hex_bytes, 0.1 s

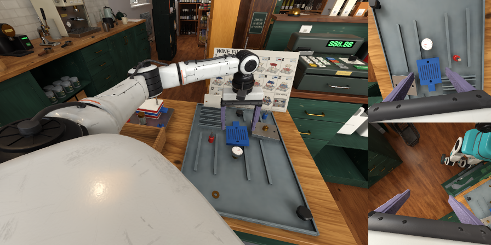R 482 85 -254, 0 100 0, -59 0 81, 128. L 218 423 457, 13 99 -3, -97 13 18, 104. Base. Head 54 41. Camera 504, 0 66 75, 100 0 0

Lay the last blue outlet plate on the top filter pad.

800800800800800800000800800800800800800303800800800800800
